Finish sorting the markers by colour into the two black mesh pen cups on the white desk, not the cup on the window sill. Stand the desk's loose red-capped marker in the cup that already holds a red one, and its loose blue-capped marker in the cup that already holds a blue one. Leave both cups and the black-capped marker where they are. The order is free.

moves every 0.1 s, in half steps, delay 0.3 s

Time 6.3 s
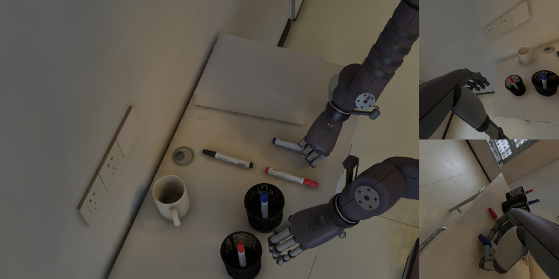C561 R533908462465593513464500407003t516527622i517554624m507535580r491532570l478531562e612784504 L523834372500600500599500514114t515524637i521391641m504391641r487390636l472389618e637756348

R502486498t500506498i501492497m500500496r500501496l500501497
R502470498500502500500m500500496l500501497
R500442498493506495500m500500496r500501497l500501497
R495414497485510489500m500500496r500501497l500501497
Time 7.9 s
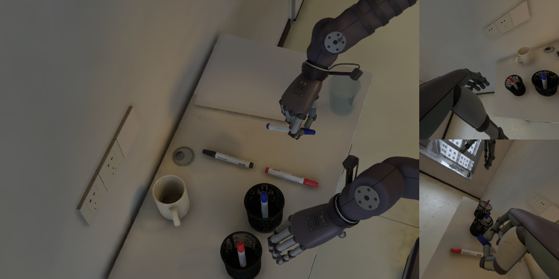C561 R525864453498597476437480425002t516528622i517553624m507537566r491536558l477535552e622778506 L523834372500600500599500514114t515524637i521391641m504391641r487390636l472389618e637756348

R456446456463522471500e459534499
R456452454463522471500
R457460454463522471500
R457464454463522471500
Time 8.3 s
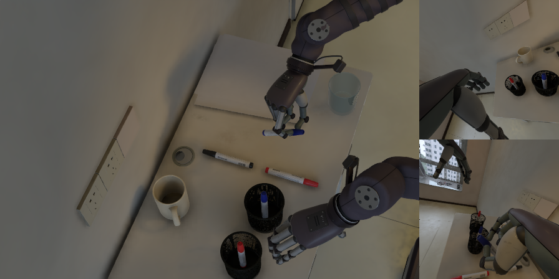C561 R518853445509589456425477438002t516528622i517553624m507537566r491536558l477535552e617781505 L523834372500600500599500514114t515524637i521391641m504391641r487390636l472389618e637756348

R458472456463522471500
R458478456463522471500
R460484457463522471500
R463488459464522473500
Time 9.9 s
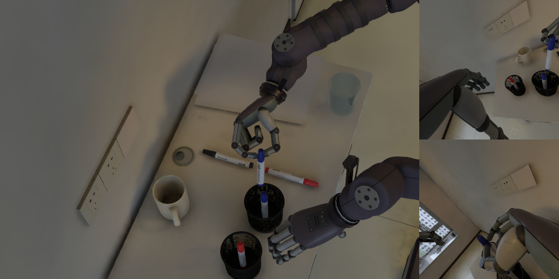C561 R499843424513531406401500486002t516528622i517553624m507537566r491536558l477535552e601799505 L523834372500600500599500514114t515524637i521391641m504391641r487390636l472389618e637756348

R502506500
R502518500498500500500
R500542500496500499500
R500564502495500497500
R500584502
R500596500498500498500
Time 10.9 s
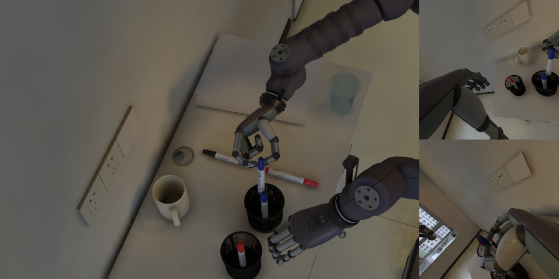C561 R499856424514528405401501486002t516528622i517553624m507537566r491536558l477535552e598808507 L523834372500600500599500514114t515524637i521391641m504391641r487390636l472389618e637756348

R502568498
R502554500
R502536500
R504522499
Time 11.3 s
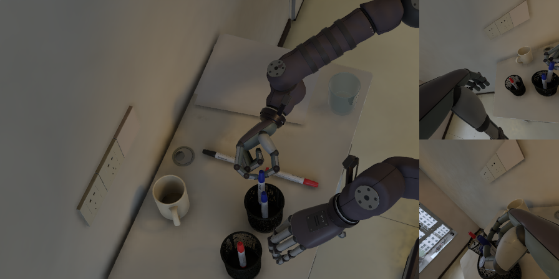C561 R499872424514528405401501486002t516528622i517553624m507537566r491536558l477535552e595820508 L523834372500600500599500514114t515524637i521391641m504391641r487390636l472389618e637756348

R502510498
hold
R502500498
Rt502507498m500501500r500501500l500501500
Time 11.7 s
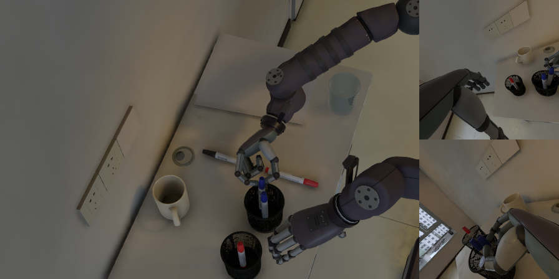C561 R499879425514528405401501486002t516528622i517553624m507537566r491536558l477535552e594825508 L523834372500600500599500514114t515524637i521391641m504391641r487390636l472389618e637756348

hold
hold
Rt501506498i501494497
Rt500502499i500498499
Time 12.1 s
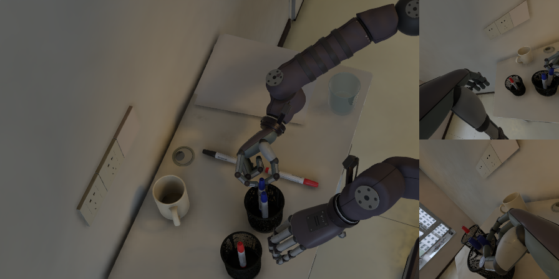C561 R499880424514528405401501486002t516528622i517553623m507537566r491536558l477535552e594825508 L523834372500600500599500514114t515524637i521391641m504391641r487390636l472389618e637756348

R502496500t500499500i500501500
Rt499497500i499503500
Rt499494501i500505500
Rt499494500i499508500m500498506r500498505l501498504
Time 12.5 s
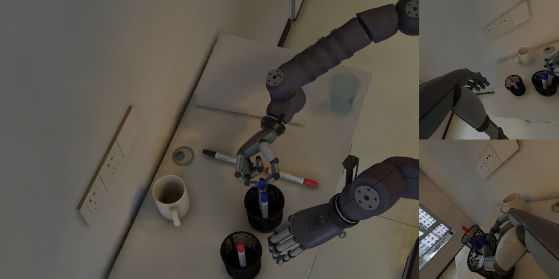C561 R499880424514528405401501486003t517527623i517553623m507538566r491536558l477536552e594825508 L523834372500600500599500514114t515524637i521391641m504391641r487390636l472389618e637756348

Rt499498499m500497509r500496508l501496507
Rm500497509r500496508l501497507
Rt500501499m500500507r500499506l500499505
Rm500501505r500500505l500499504
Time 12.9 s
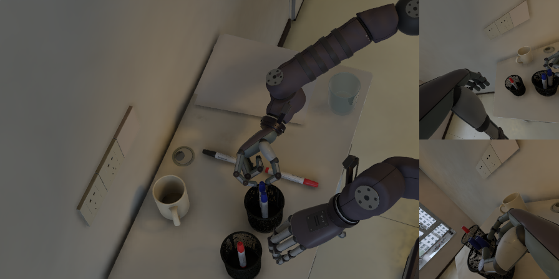C561 R499880425514528405401501486011t516522623i517558623m507537567r491536559l477535553e594825508 L523834372500600500599500514114t515524637i521391641m504391641r487390636l472389618e637756348

hold
Rm500500502
Ri500499499
hold
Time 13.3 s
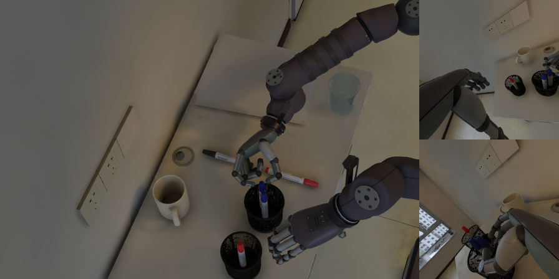C561 R499880425514528405401501486011t516522622i516562623m507535578r491533568l478532561e594825508 L523834372500600500599500514114t515524637i521391641m504391641r487390636l472389618e637756348

hold
R503490503t499494500i499506500
R502482510
R505466522505498503500
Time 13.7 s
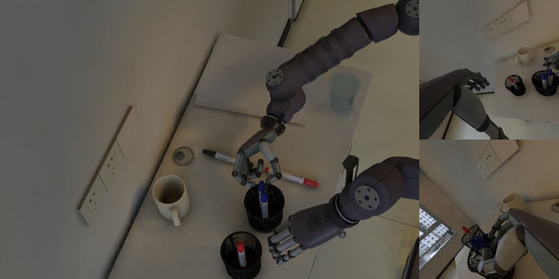C561 R499880425514528405401501486011t516522622i516561623m507535580r491533570l478531562e594825508 L523834372500600500599500514114t515524637i521391641m504391641r487390636l472389618e637756348

R508452527510494508500
R514444530519490514500
R524442528527486521500
R531446522532482526500
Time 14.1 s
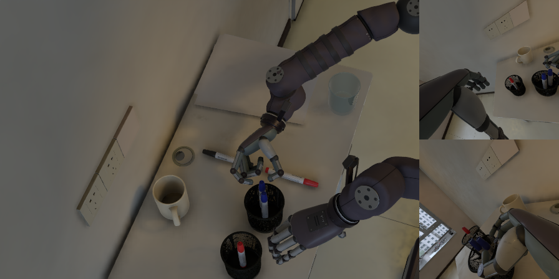C561 R499878426514528405401501486020t515516622i515567623m507535580r491533570l478531562e594824508 L523834372500600500599500514114t515524637i521391641m504391641r487390636l472389618e637756348

R536450517535480529500
R543458511535480529500
R547464508537480529500
R550470506537480529500
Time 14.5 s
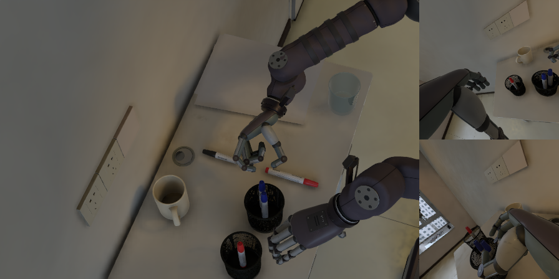C561 R502870431516541410402494479020t515516622i515567623m507535580r491533570l478531562e598813509 L523834372500600500599500514114t515524637i521391641m504391641r487390636l472389618e637756348

R550476504537480531500
R549482502537480531500
R549486500537482529500
R551492497537480529500
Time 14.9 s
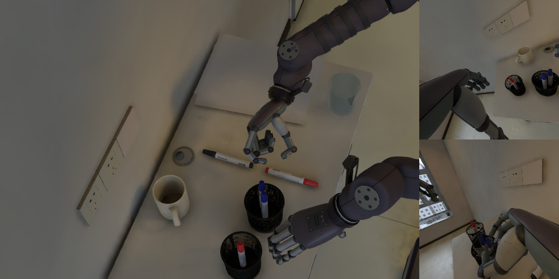C561 R509865434517561423407483466020t515516622i515567623m507535580r491533570l478531562e603802509 L523834372500600500599500514114t515524637i521391641m504391641r487390636l472389618e637756348

R549498498537480529500
R547504498537480529500
R543508499535482529500
R539512500535482529500
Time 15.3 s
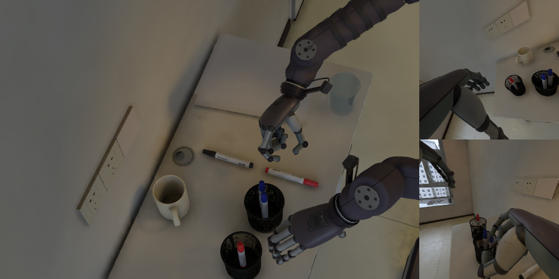C561 R516864435513578438415477453020t515516622i515567623m507535580r491533570l478531562e609791508 L523834372500600500599500514114t515524637i521391641m504391641r487390636l472389618e637756348

R535518499537480529500
R531522500537480529500
R529528500537480531500
R525532501537480531500
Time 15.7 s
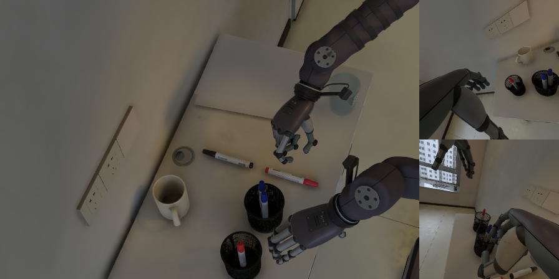C561 R522866436504590456425474440020t515516622i515567623m507535580r491533570l478531562e614783506 L523834372500600500599500514114t515524637i521391641m504391641r487390636l472389618e637756348

R521538502537480531500
R515544503537482529500
R513548503537482529500
R511554504537482529500
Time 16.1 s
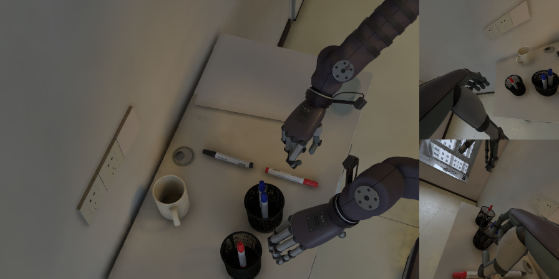C561 R526871437493597475436476427020t515516622i515567623m507535580r491533570l478531562e617777502 L523834372500600500599500514114t515524637i521391641m504391641r487390636l472389618e637756348

R509560502537480531500
R507566503537480531500
R506566501535482529500
R506562499535482529500
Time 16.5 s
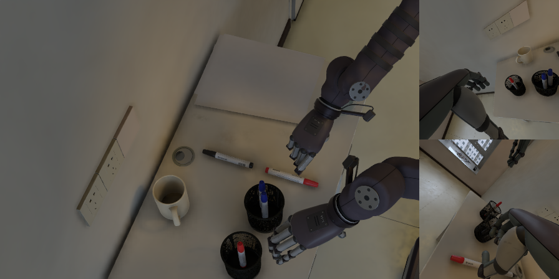C561 R527879439478597494448483416020t515516622i515567623m507535580r491533570l478531562e617774497 L523834372500600500599500514114t515524637i521391641m504391641r487390636l472389618e637756348

R506556499532484526500
R504542499525488521500
R504530501517492513500
R502514502510496508500
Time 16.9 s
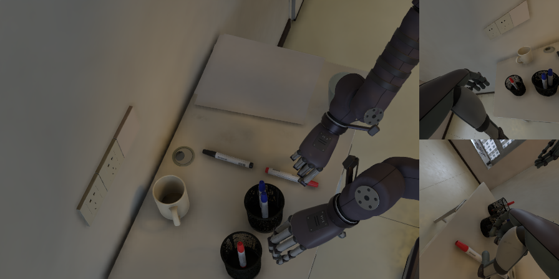C561 R527889440463592509459492409020t515516622i515567623m507535580r491533570l478531562e612771487 L523834372500600500599500514114t515524637i521391641m504391641r487390636l472389618e637756348

hold
hold
hold
hold
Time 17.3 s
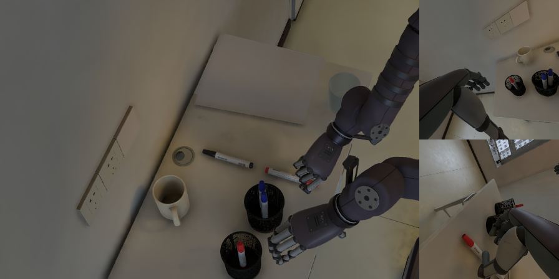C561 R527895441453587517465499406020t515516622i515567623m507535580r491533570l478531562e608771479 L523834372500600500599500514114t515524637i521391641m504391641r487390636l472389618e637756348

R503516497t500501500i500499500
R503534497t500503500i500496499m500500498r500500498l500501499
R502556500t500501500i500499500m499500500r500499500l500500501
R502562502t500503500i500497499m500500499r500500499l500500499
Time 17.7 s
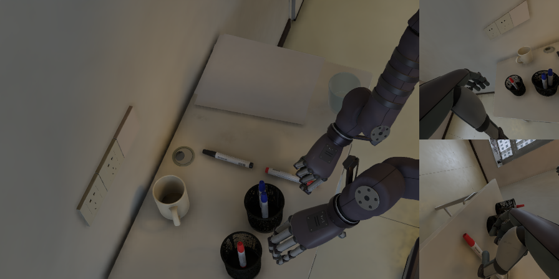C561 R527895441453586518465500406020t515516622i515567623m507535580r491533570l478531562e607771478 L523834372500600500599500514114t515524637i521391641m504391641r487390636l472389618e637756348

R502556502t500499500i500499500m500500501r500500501l500500501
R502542500t500501499i500497499m500500499r500500499l500500499
R502524500t501500500i500501501m500500501r500500501l500500501
Rt501502500i500498500m500501500l500500499
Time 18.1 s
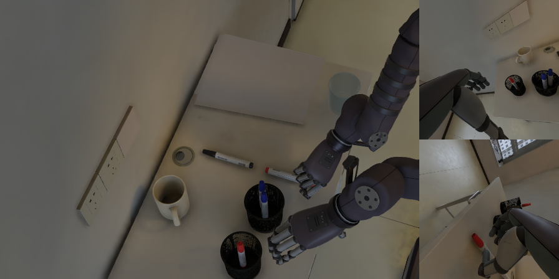C561 R527904440453587518465500406016t515519622i515565622m506535579r491532569l478532562e603775478 L523834372500600500599500514114t515524637i521391641m504391641r487390636l472389618e637756348

R502502500t501500501i500501501m500500501l500500501
Rt500501500
hold
hold
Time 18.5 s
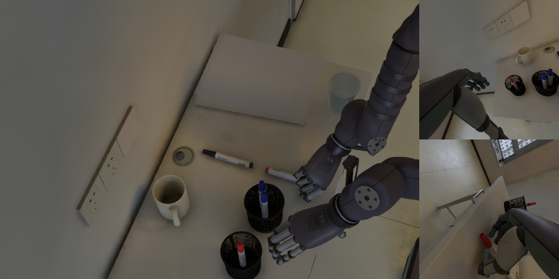C561 R527908441453586518465500406015t516519621i516563622m507535579r491532570l478532562e599779478 L523834372500600500599500514114t515524637i521391641m504391641r487390636l472389618e637756348

Rt500505500i500495500
hold
Ri501495500
Ri501495500
Ri501495500
Rt500502500i500495500
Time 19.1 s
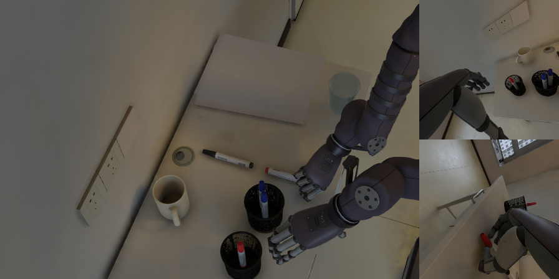C561 R527908441453586518465500406009t516524622i516560623m506535579r491532570l478532563e599779478 L523834372500600500599500514114t515524637i521391641m504391641r487390636l472389618e637756348

Rt501503500i500495500
Rt501504500i500495500
Rt500499500i500498499
Rt500501499i501497497m500500499r500500499l500500499
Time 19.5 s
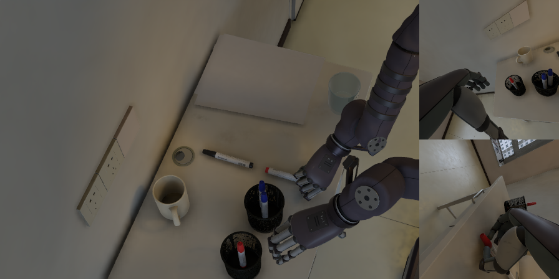C561 R527908441453586518465500406004t516526622i517555623m506535579r491532570l478532563e599779478 L523834372500600500599500514114t515524637i521391641m504391641r487390636l472389618e637756348

Rt500504498i501494496m500500496r500500496l500500497
Rt500506498
R502490500t500506498i501493497m500500496r500500496l500500497
R502478498m500500496r500501496l500501497
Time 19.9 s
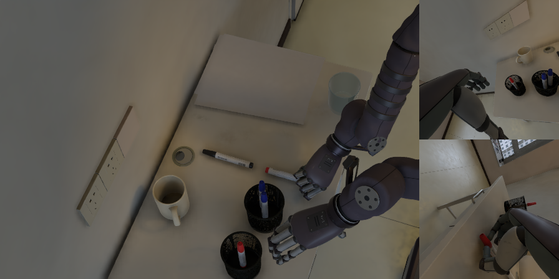C561 R527908441453586518465500406003t516526622i517554623m507535579r491532569l478532562e599779478 L523834372500600500599500514114t515524637i521391641m504391641r487390636l472389618e637756348

R500452498497502497500m500500496l500501497
R497420497492504491500m500500496r500501497l500501497
R491388496485508485500m500500496r500501497l500501497
R486366491479512478500
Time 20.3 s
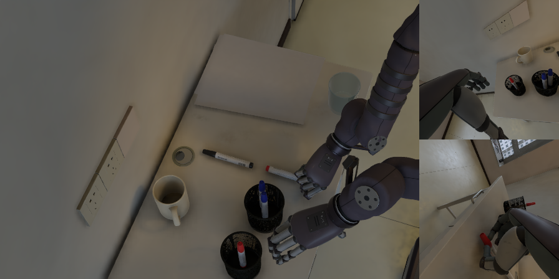C561 R527907440453586518465500406002t516527622i517554623m507535573r491533564l478532558e600778478 L523834372500600500599500514114t515524637i521391641m504391641r487390636l472389618e637756348

R481360488474514473500m500501497r500501497l500501497
R478362482473514471500
R473370477473514471500m500502498r500501498l499501498
R468378472471514471500
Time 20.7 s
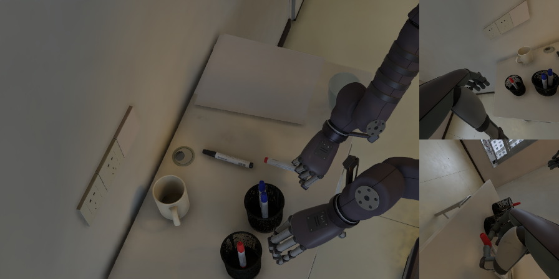C561 R526890439461591512461495408002t516528622i517554623m507535568r491534560l478533555e609771482 L523834372500600500599500514114t515524637i521391641m504391641r487390636l472389618e637756348

R462388467471514471500m500502499r500502499l499501499
R460398464471514471500
R459406460471514471500
R456416456471514471500
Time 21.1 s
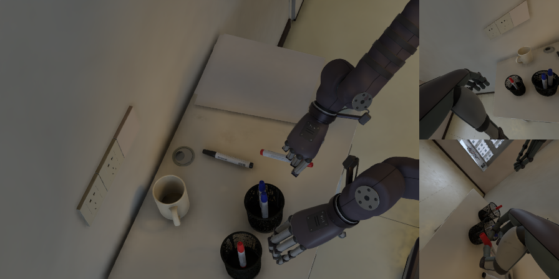C561 R522870435477597500452489413003t516528622i517554623m507537566r491535558l477535553e616769489 L523834372500600500599500514114t515524637i521391641m504391641r487390636l472389618e637756348

R454424455471514471500
R451434453471514471500
R449442452473514471500
R448450450473516471500
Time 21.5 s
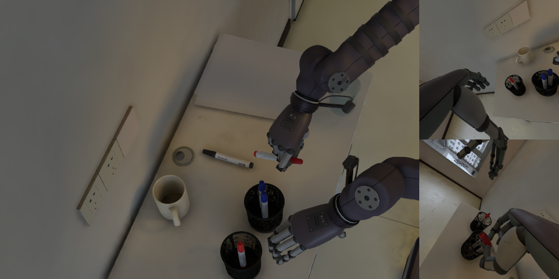C561 R516855428492599486443484419003t516528622i517554623m507538566r491537558l477535552e613771489 L523834372500600500599500514114t515524637i521391641m504391641r487390636l472389618e637756348

R448456450473516471500
R448464450471516471500
R448470450471514471500
R448476448471514471500
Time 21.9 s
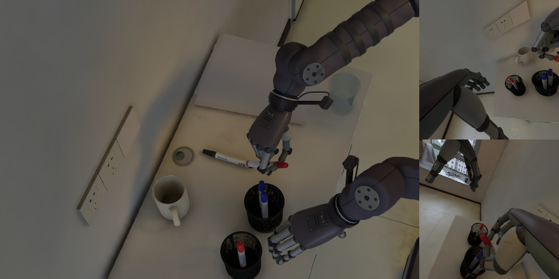C561 R508846420507596471434483427003t516528622i517554623m507538566r491537558l477535552e605777486 L523834372500600500599500514114t515524637i521391641m504391641r487390636l472389618e637756348

R448482450471514471500
R450488449472516473500
R453494451472516473500
R453498453472516473500
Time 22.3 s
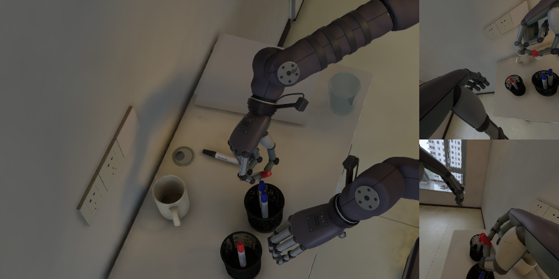C561 R500841411519588456426483435003t516528622i517554623m507538566r491537558l477535552e595785480 L523834372500600500599500514114t515524637i521391641m504391641r487390636l472389618e637756348

R456504456471514471500
R459508460471514471500
R463512461471516471500
R466516466473516471500
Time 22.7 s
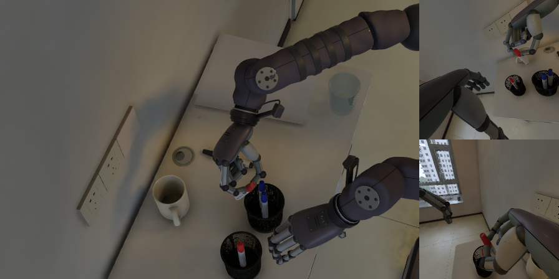C561 R492839402528576441418486444003t516528622i517554623m507538566r491537558l477535552e587795473 L523834372500600500599500514114t515524637i521391641m504391641r487390636l472389618e637756348

R473518471473516471500
R479518476473514471500
R484516483474514475500
R492512490480510482500
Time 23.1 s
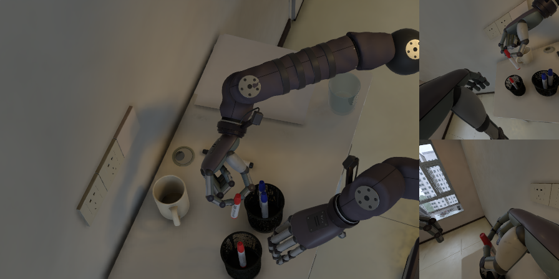C561 R486841395534561428412492453003t516528622i517554623m507538566r491537558l477535552e580805466 L523834372500600500599500514114t515524637i521391641m504391641r487390636l472389618e637756348

R497506495487508488500
hold
R502498500497502497500
hold
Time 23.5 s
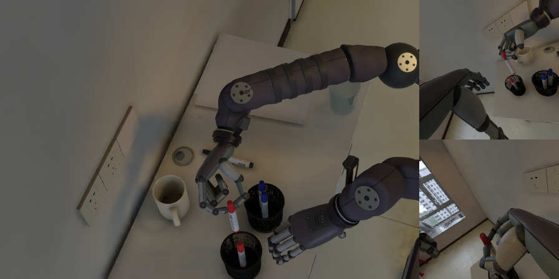C561 R483843392536546419409499459003t516528622i517554623m507538566r491537558l477535552e577813463 L523834372500600500599500514114t515524637i521391641m504391641r487390636l472389618e637756348

hold
hold
hold
hold
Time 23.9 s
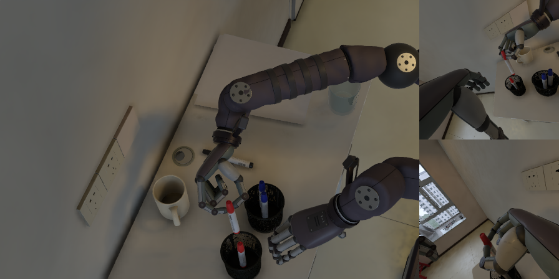C561 R483843392536543417408500461003t516528622i517554623m507538566r491537558l477535552e577814463 L523834372500600500599500514114t515524637i521391641m504391641r487390636l472389618e637756348

R506498499
R506500499
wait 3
R504498499498500502500
R504498499497500503500
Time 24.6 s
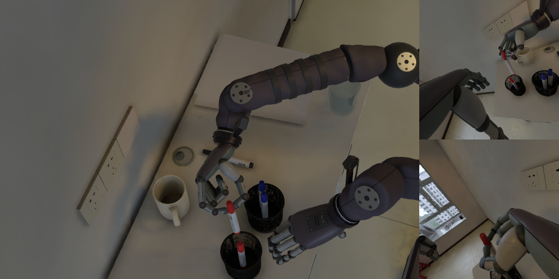C561 R483843392536543417408500461003t516528622i517554623m507538566r491537558l477535552e577813463 L523834372500600500599500514114t515524637i521391641m504391641r487390636l472389618e637756348

R504502499493500506500
R503510497491500506500
R505526497
R503540497
R503560497
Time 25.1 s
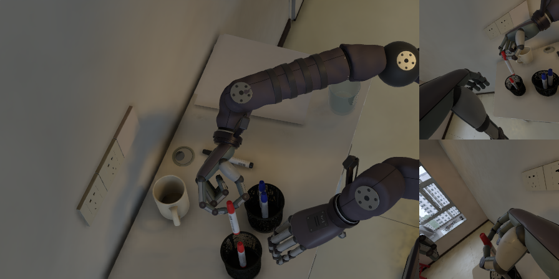C561 R483843392535543416408498461003t516528622i517554623m507538566r491537558l477535552e577814464 L523834372500600500599500514114t515524637i521391641m504391641r487390636l472389618e637756348

R503576497
R504596499
R502608500
R502612500
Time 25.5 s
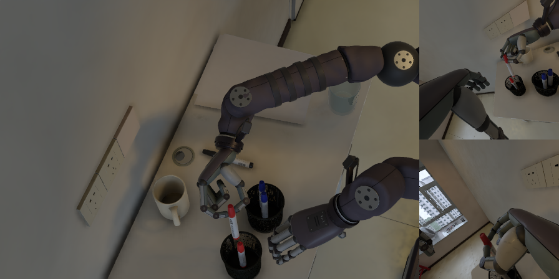C561 R483849392534541415408495461003t516528622i517554623m507538566r491537558l477535552e577817466 L523834372500600500599500514114t515524637i521391641m504391641r487390636l472389618e637756348

R504606499
R504590499
R504570499
R502548500
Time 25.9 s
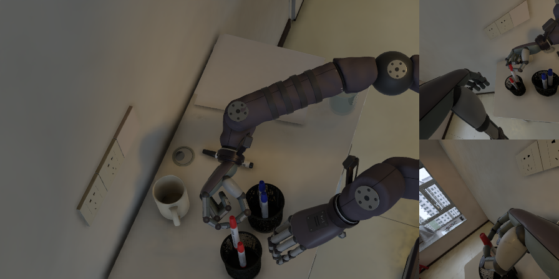C561 R483865392534540415408495461003t516528622i517554623m507538566r491537558l477535552e575826465 L523834372500600500599500514114t515524637i521391641m504391641r487390636l472389618e637756348

R504530499
R504514499
hold
hold
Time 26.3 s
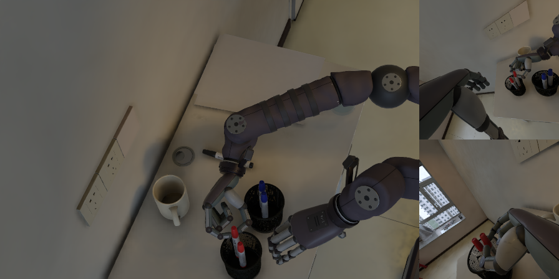C561 R483878392534540415408495461003t516528622i517554623m507538566r491537558l477535552e575834463 L523834372500600500599500514114t515524637i521391641m504391641r487390636l472389618e637756348

hold
Rt500503499i501496499
Rt499500500i500499500
Rt500498500i500502500
Rt499495501i499504499
